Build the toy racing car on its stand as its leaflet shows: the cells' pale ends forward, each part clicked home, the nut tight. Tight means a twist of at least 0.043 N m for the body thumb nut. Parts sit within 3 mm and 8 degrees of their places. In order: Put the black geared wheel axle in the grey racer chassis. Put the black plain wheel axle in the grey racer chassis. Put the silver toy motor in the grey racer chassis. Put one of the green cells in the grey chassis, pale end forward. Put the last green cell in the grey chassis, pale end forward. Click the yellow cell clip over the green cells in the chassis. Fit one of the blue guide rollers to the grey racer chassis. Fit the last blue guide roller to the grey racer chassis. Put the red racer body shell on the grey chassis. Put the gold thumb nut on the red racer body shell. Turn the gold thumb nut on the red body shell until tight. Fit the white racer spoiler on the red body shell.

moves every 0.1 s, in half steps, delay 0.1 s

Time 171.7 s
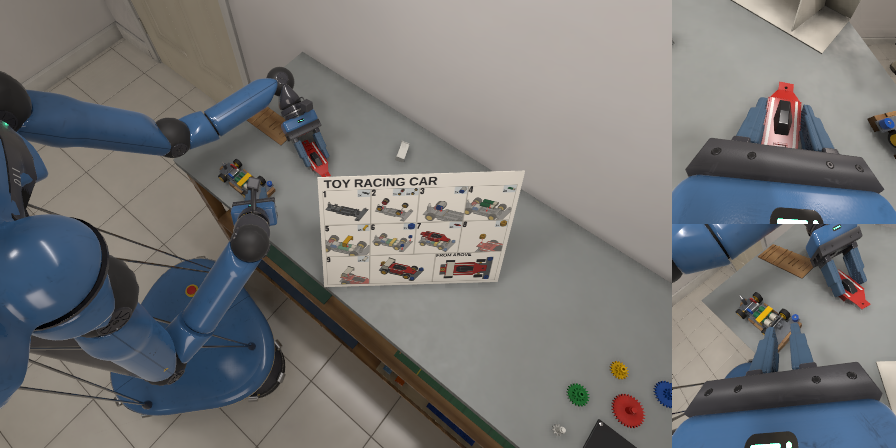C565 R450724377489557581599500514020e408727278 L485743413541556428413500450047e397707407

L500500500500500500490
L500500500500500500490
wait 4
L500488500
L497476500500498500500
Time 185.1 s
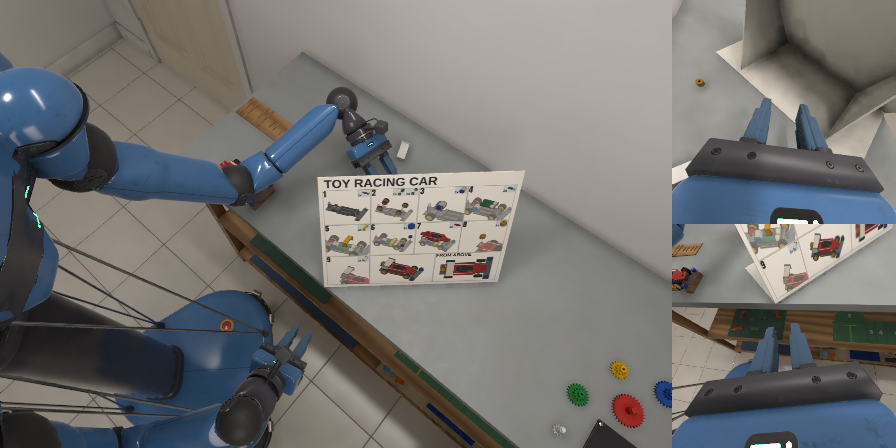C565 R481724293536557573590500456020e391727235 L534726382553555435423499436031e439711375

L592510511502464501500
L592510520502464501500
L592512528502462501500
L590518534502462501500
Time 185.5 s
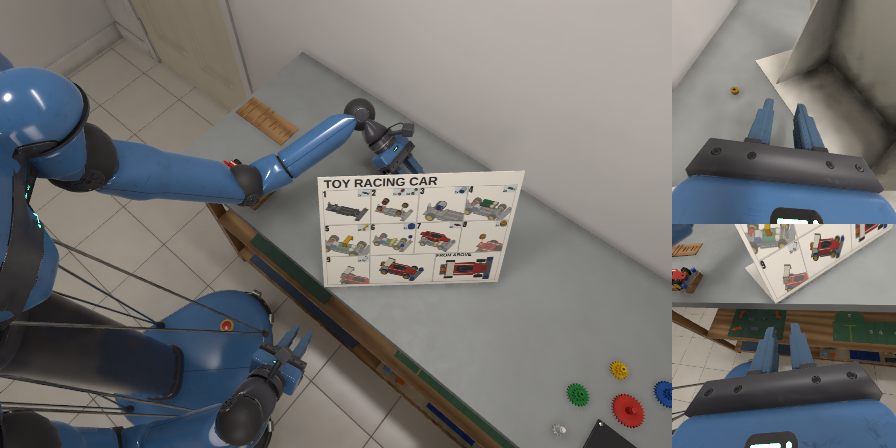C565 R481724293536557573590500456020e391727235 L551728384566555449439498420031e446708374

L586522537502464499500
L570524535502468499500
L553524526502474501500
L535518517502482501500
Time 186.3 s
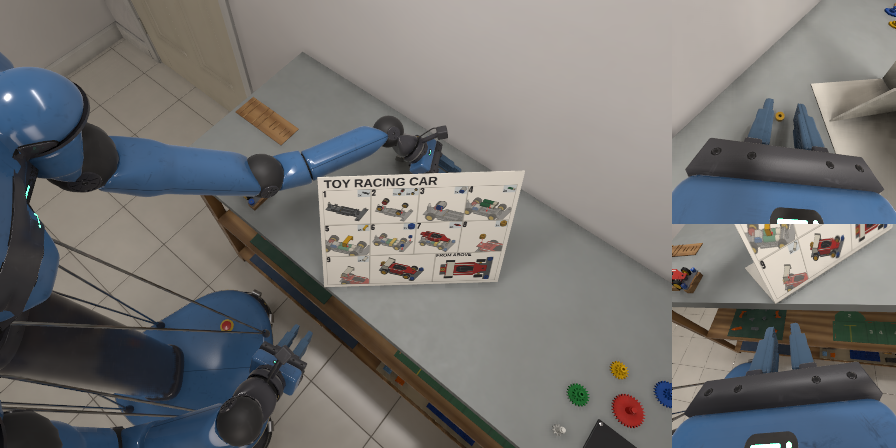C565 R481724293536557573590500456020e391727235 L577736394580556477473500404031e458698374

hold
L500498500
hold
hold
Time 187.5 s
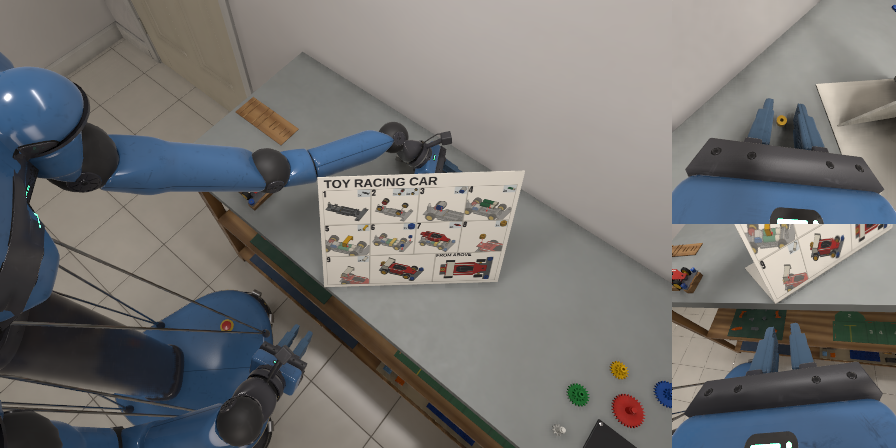C565 R482724293536557573590500456020e391727235 L580741394580556478473500404031e461694374

L500504500
L500504500
L500502500
hold
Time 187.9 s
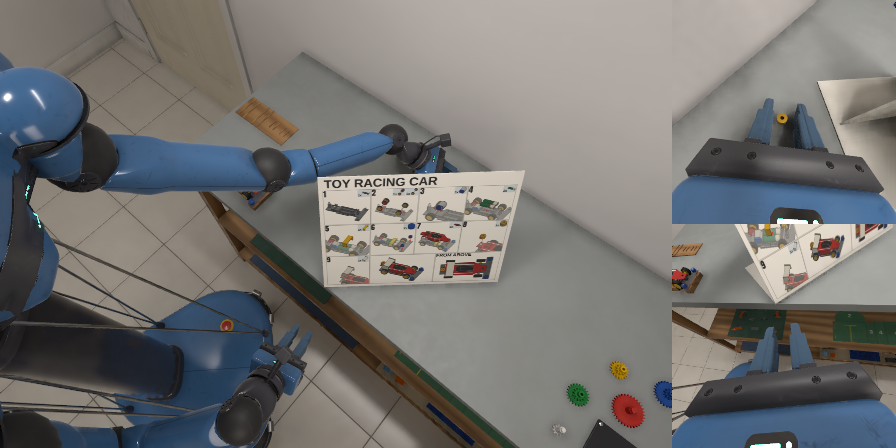C565 R481724293536557573590500456020e391727235 L580743394580556478473500404031e462693374

hold
L500498500500500500470
hold
L500500500
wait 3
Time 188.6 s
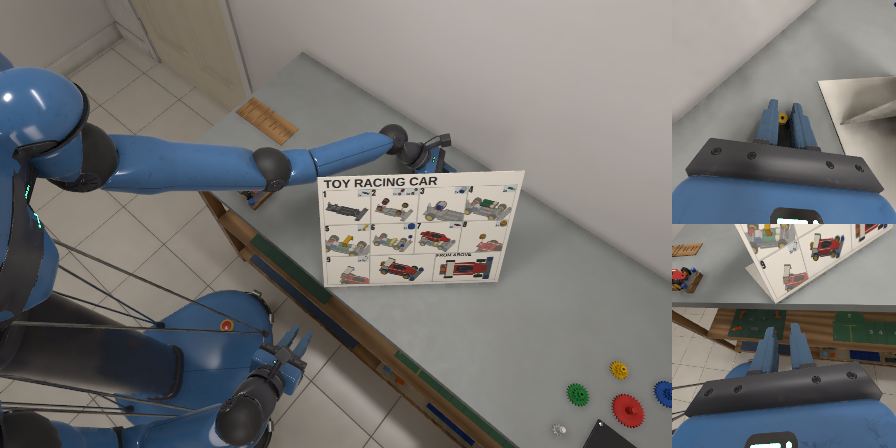C565 R481724293536557573590500456020e391727235 L580743394580556478473500404019e462693375

hold
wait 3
L500482500
L498464499
L491456502
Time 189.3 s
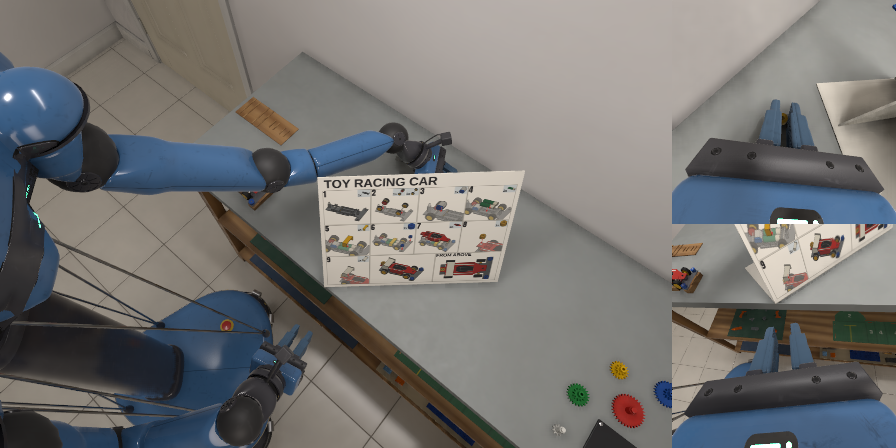C565 R482724293536557573590500456020e391727235 L580740394580556478474500404014e462693374

L480454505500502500500
L466444510
L457440514
L460444510
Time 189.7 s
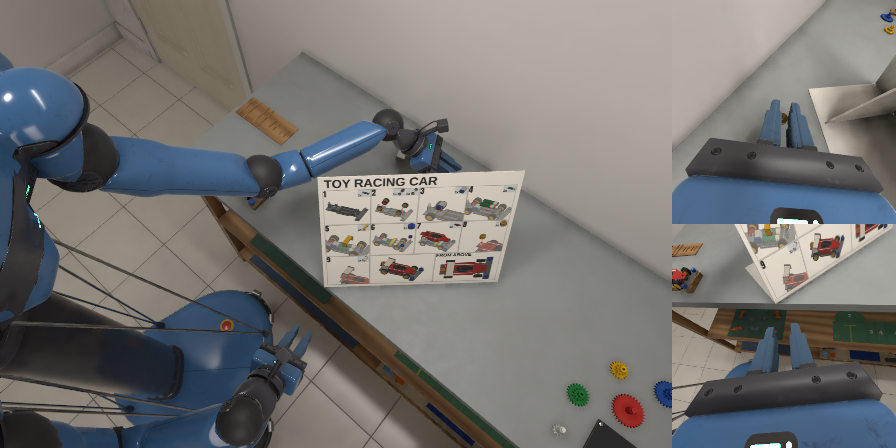C565 R482724293536557573590500456020e391727235 L575729396580556478473500404014e457699374

L469456507
L480472505500500500500
L487484503
L494492500
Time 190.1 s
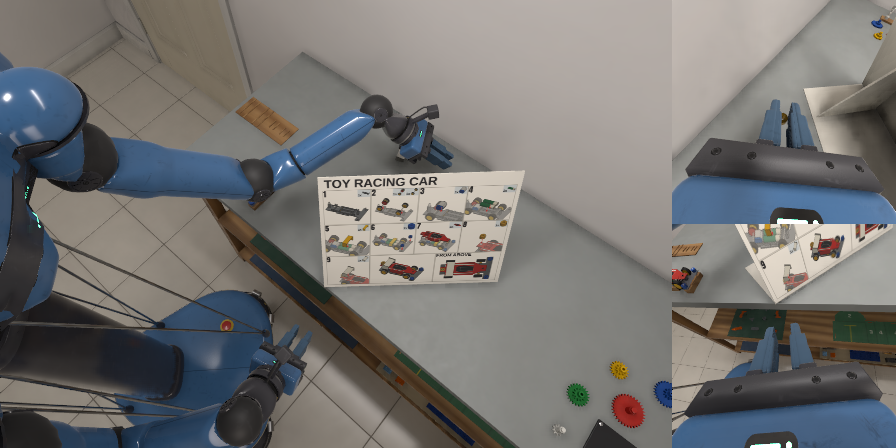C565 R481724293536557573590500456020e391727235 L569721397580556478473500404014e452703374

hold
L500496500
hold
hold
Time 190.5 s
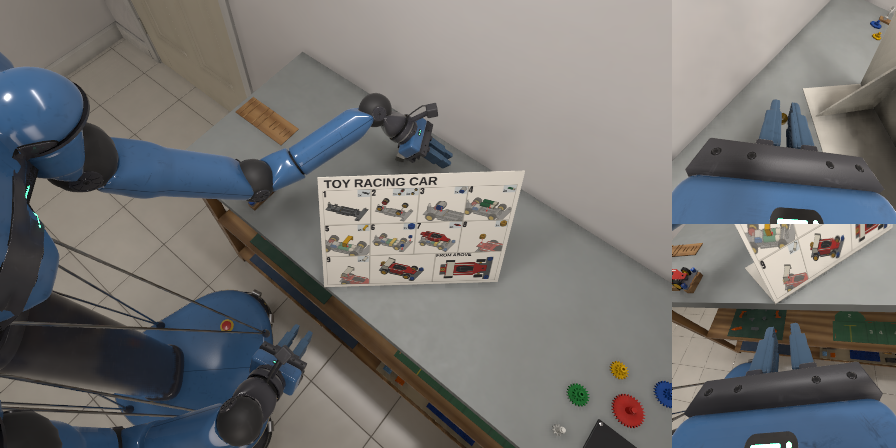C565 R481724293536557573590500456020e391727235 L568720397580556478473500404014e452703374

hold
B498500501
B491502504
B481504510
B470505515
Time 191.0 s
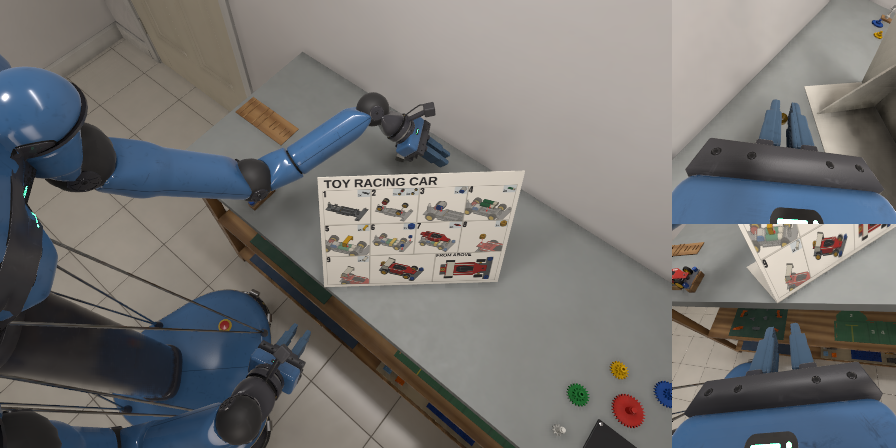C565 R480724294535557574590500457020e389727235 L565720399580556478474500403014e450703374

B461506519
B454508523
B447509527
B441509530
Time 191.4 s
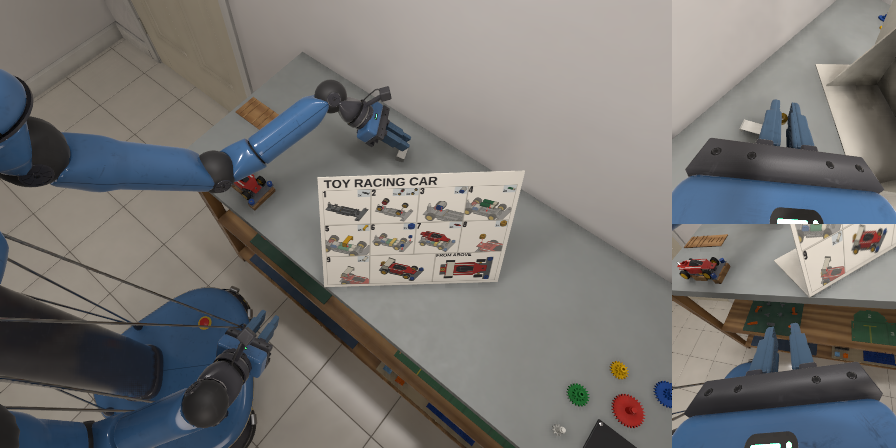C565 R460724302531557576593500462020e376727237 L539720412581556484480500402014e429703380

B437509532
B435510534
B434510534
B435510533
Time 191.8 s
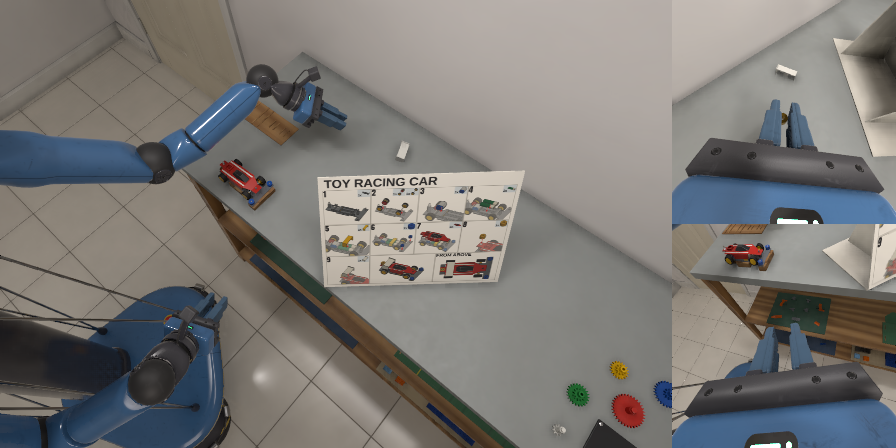C565 R430724312523557579596500472020e354727239 L498720430583556492490500401014e392703386

B436510533
B440509531
B446508528
B453508524
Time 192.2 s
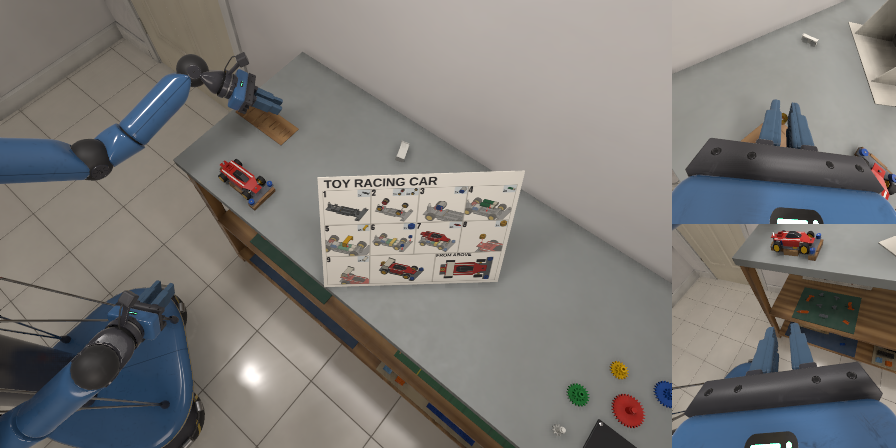C565 R400723318516557580598500481020e331727238 L456720442583556500499500400014e354703389

B460507520
B469505516
B479504512
B489503506
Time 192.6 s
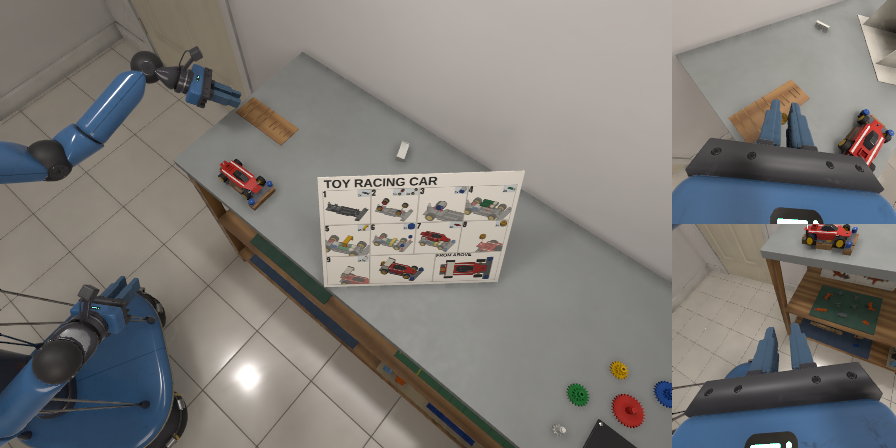C565 R382723321511557581599500487020e316727237 L430719448583556505505500400014e330703388

hold
hold
hold
hold
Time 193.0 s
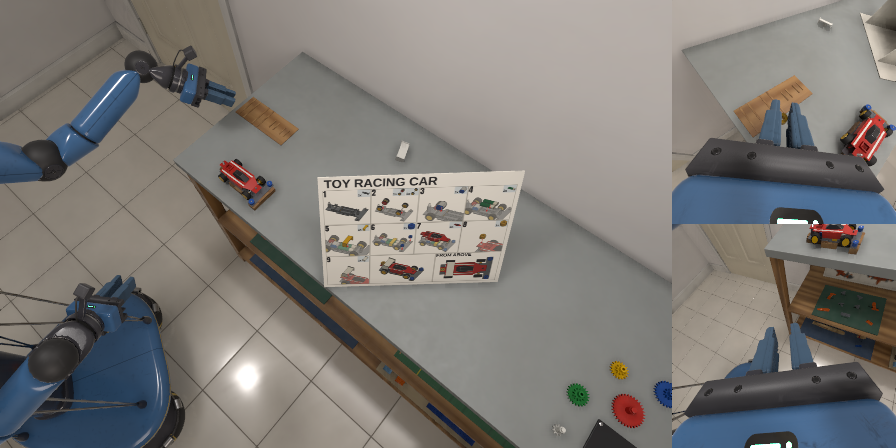C565 R381724321510557581599500487020e314727237 L428720448583556505506500400014e326703388

hold
hold
hold
hold
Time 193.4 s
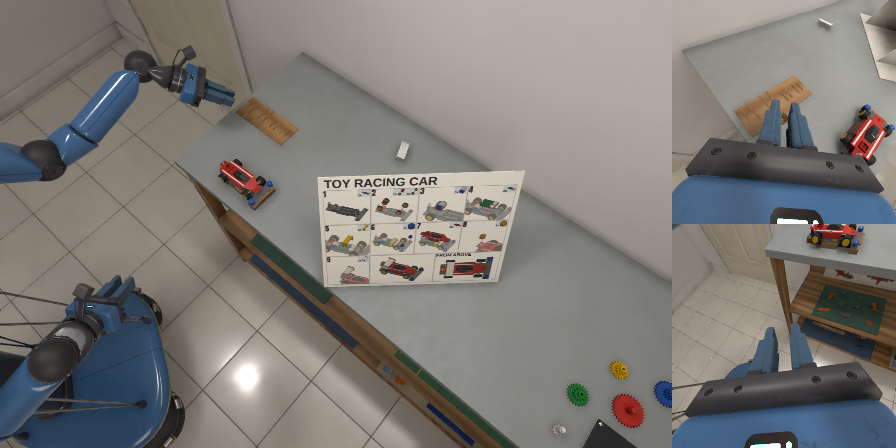C565 R381723321510557581599500488020e314727237 L428720448583556505506500400014e326703388

hold
hold
hold
hold
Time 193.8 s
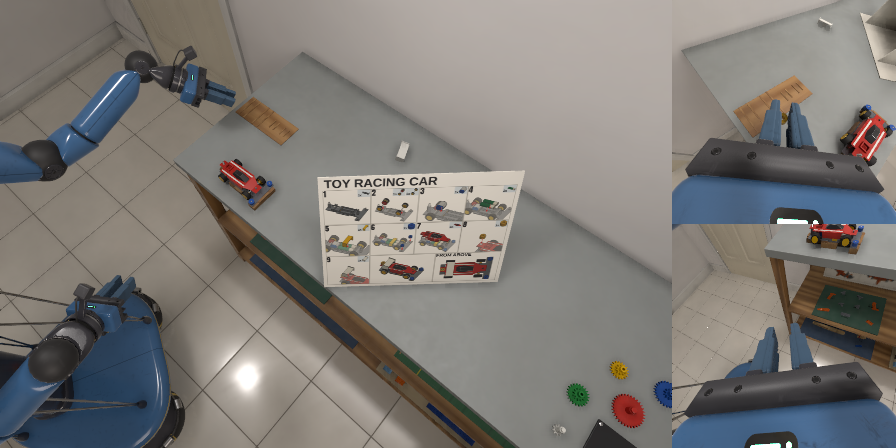C565 R381724321510557581599500487020e314727237 L428720448583556505506500400014e326703388

L498500484500502500500
L498502467500504500500
L496506449500508500500
L493508431500510500500
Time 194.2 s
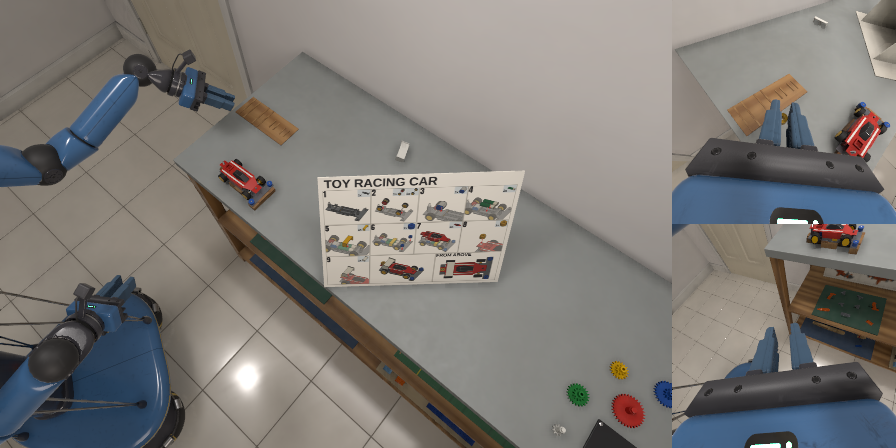C565 R381724321510557581599500487020e314727237 L428720444583556503504500400014e325705386

L492508415500512500500
L491512405500514500500
L491518405500514500500
L492522408497514501500
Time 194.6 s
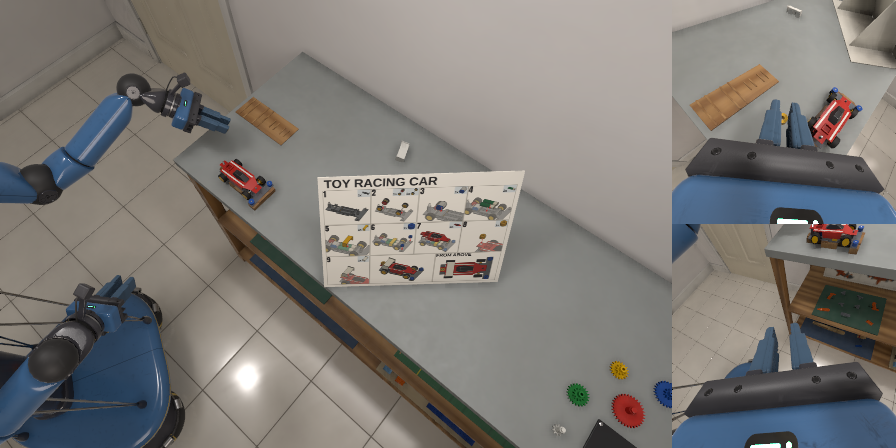C565 R381724321510557581599500488020e314727237 L426723425583556496495501400014e321712377

L492524422497512501500
L493524442500510500500
L494520462500508500500
L497514479
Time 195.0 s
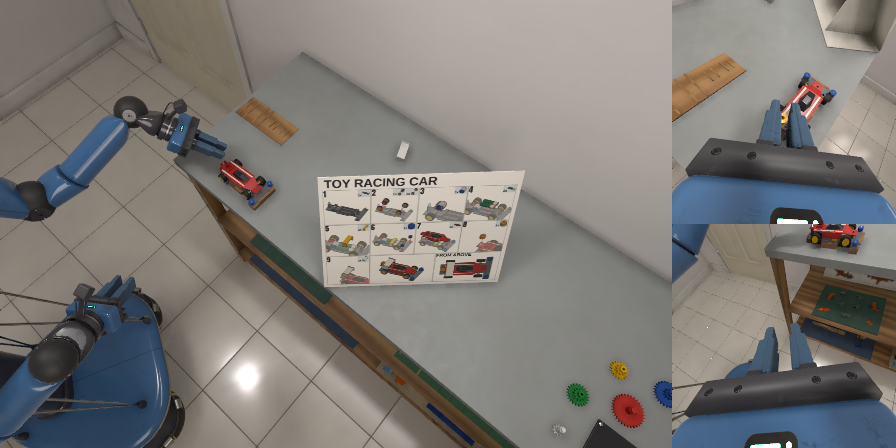C565 R381724321510557581599500488020e314727237 L424728409582556489487500401014e316717369

L499506490
L499502497
L498500499
hold
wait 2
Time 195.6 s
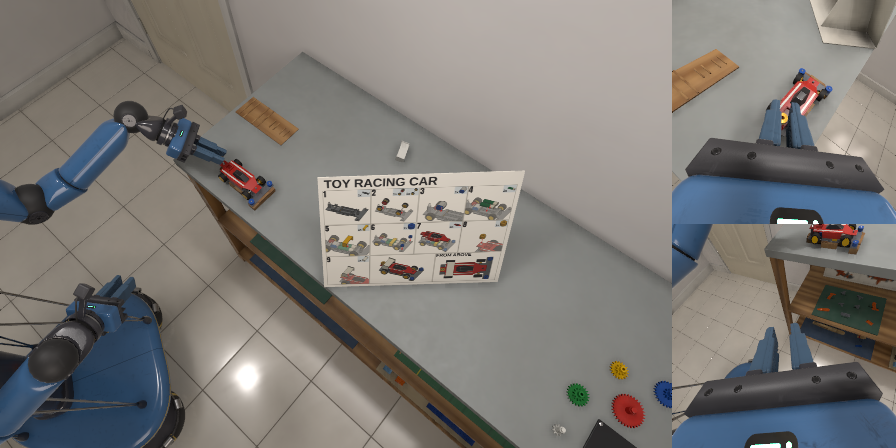C565 R381724321510557581599500487020e314727237 L424729407582556488486500401014e315718367

hold
L502502501
L501506503501502498500
L499508502
L500508500
L500508500
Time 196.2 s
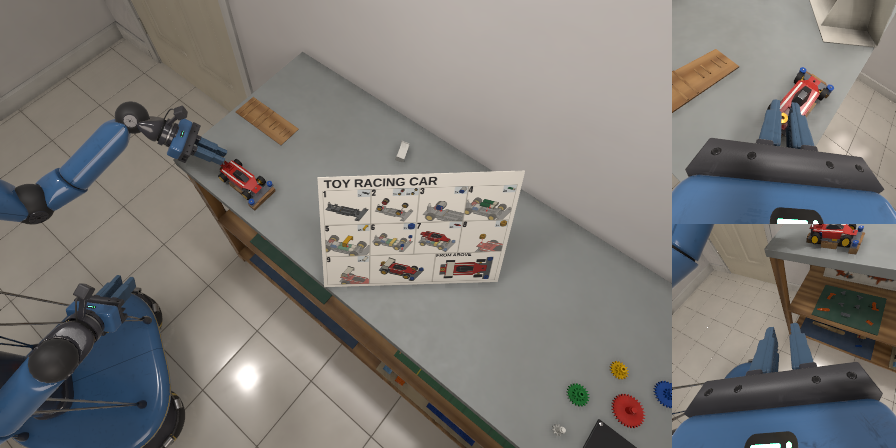C565 R381724321510557581599500487020e314727237 L424730408582556488485500401014e315718367

L500510500
hold
hold
hold
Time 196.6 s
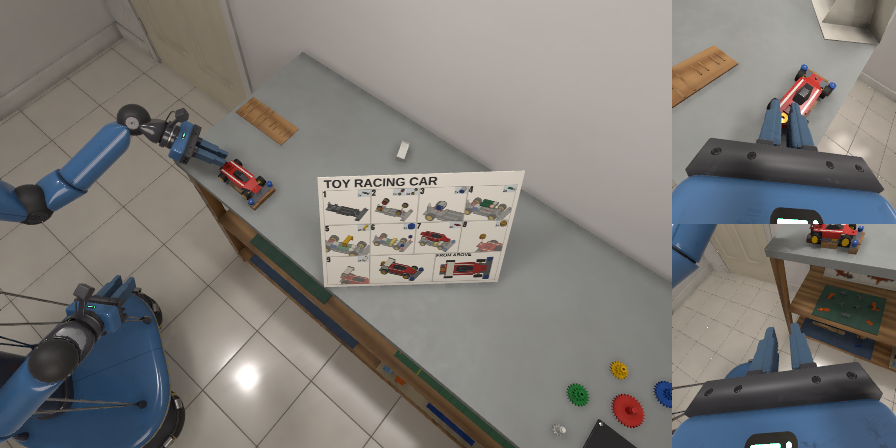C565 R381724321510557581599500487020e314727237 L424732408582556488485500401014e315719367

L500500500500500500515
L500500500500500500508
hold
hold
hold
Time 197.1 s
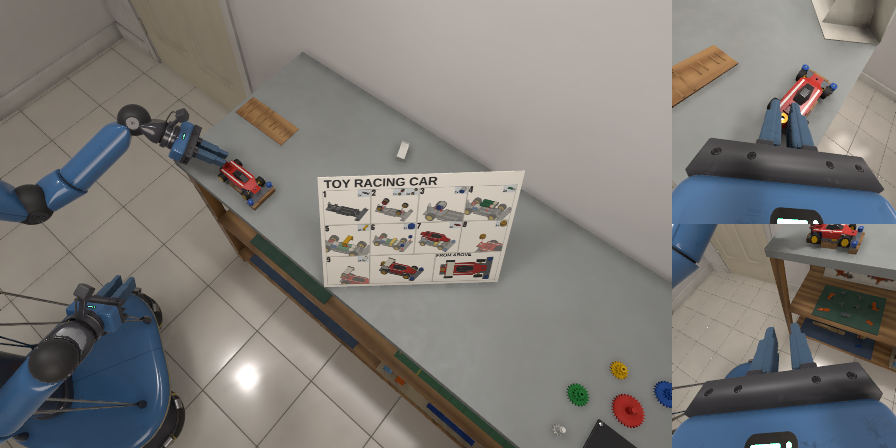C565 R381724321510557581599500487020e314727237 L424733408582556487485500401014e315719367

L498500499
hold
hold
hold
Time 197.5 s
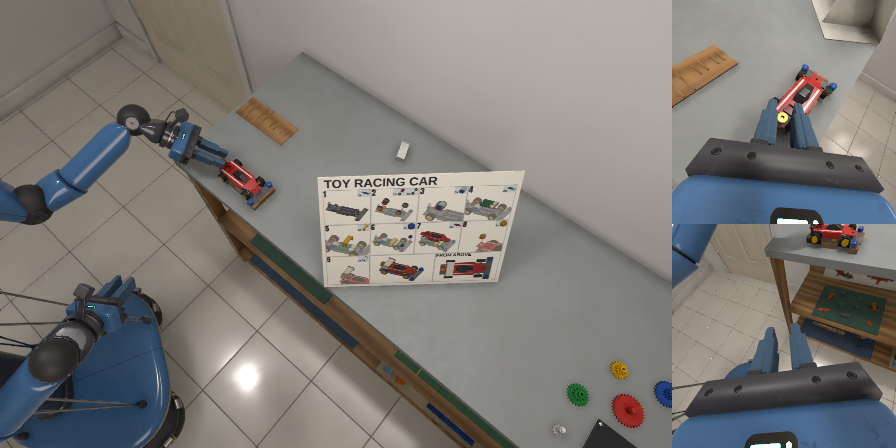C565 R381724321510557581599500487020e314727237 L424733408582556488485500401022e315719367

L500500500500500507500
L500498500502500516500
L501498498502500518500
L501498498504500519500
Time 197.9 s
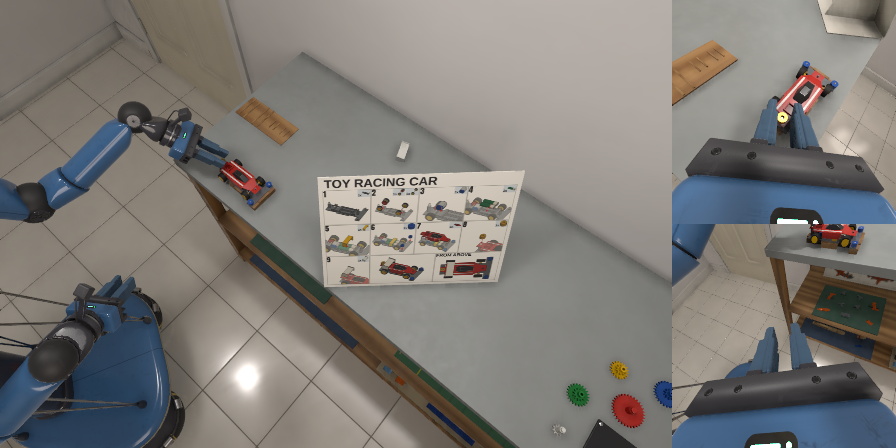C565 R381724321510557581599500487020e314727237 L424732408578562488485500401022e316718368

L500502500504500527500
L502502501505500532500
L500502500506500535500
L500502500506500538500
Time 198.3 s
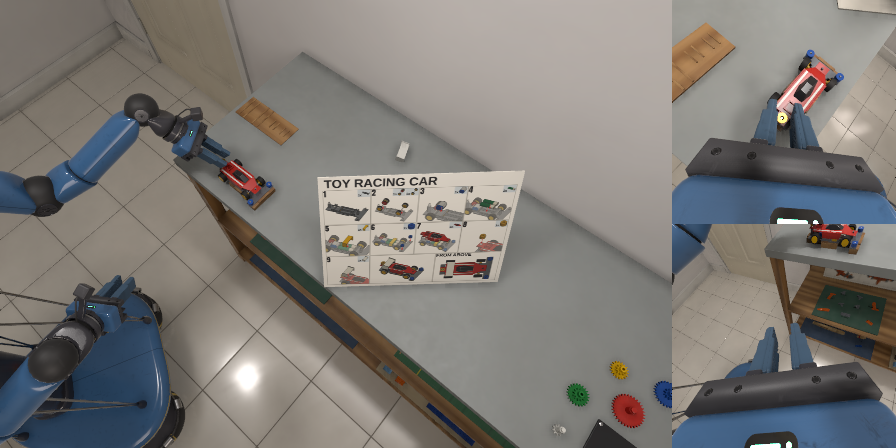C565 R381724321510557581599500487020e314727237 L424733408563577490485500401022e323714370

L500504500506500538500
L497504501504500537500
L497504501504498537500
L497502501506500538500
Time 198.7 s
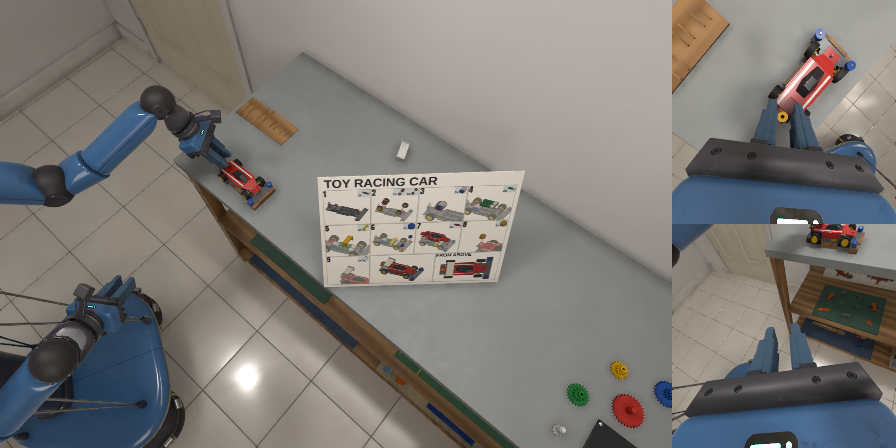C565 R381724321510557581599500487020e314727237 L424734408543590493485500401022e334706373

L493502500507500536500
L490502501506500535500
L490504501504500537500
L492502502506500535500
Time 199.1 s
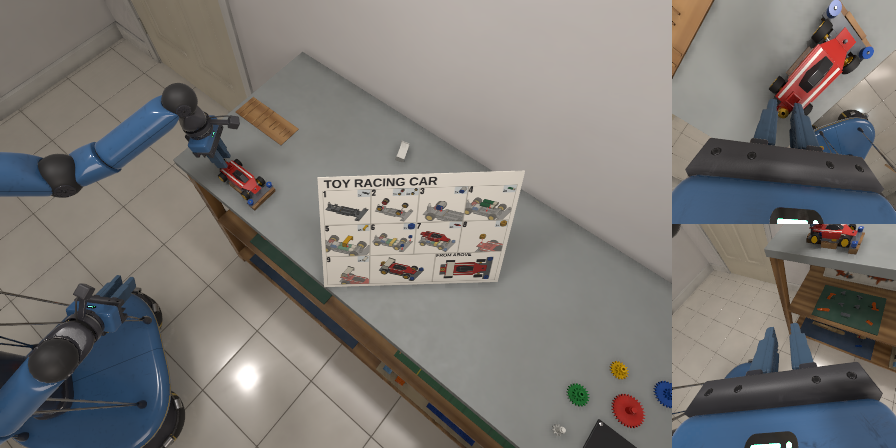C565 R381724321510557581599500487020e314727237 L423735408513599498485500401022e344697374

L496500499503500521500
hold
hold
hold
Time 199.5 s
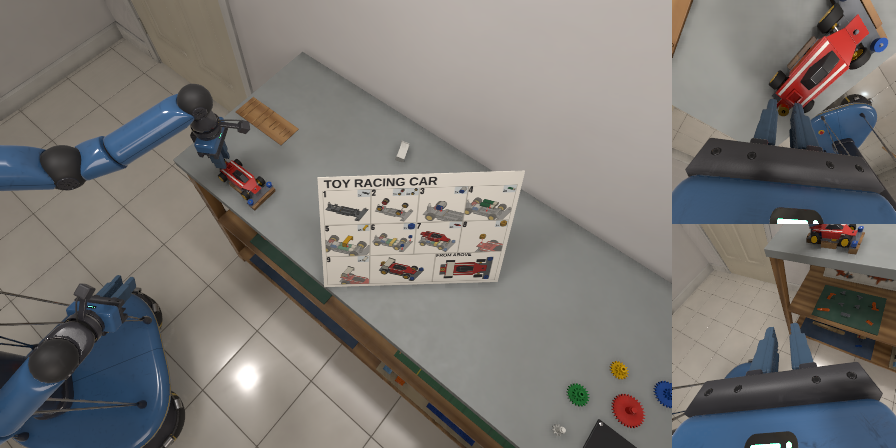C565 R381724321510557581599500487020e314727237 L422735408500600500485500401022e350690375

L500500500
hold
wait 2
L501498503
hold
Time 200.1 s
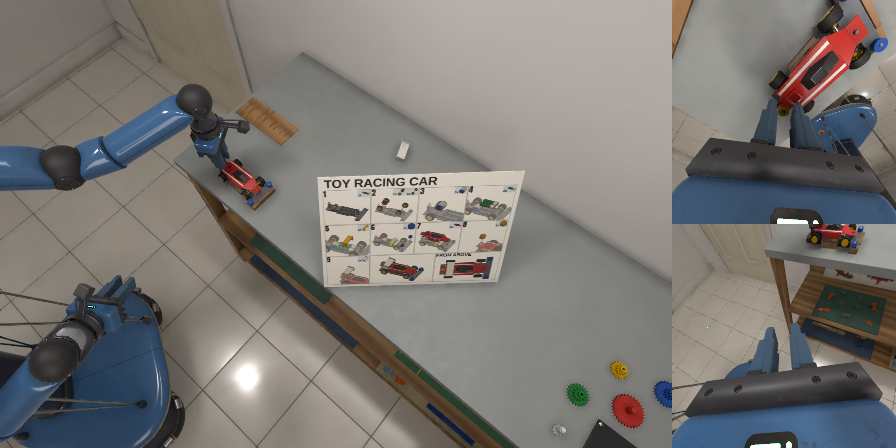C565 R381724321510557581599500487020e314727237 L422735408500600500485500401022e350690374

hold
L498500499502500501500
hold
L501500498
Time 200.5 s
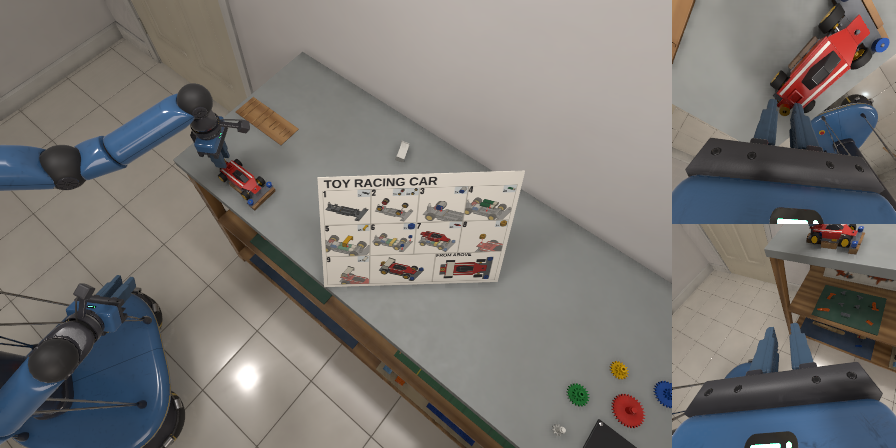C565 R381724321510557581599500487020e314727237 L422735408500600500485500401022e351690375

hold
hold
L500500500500500500485
hold
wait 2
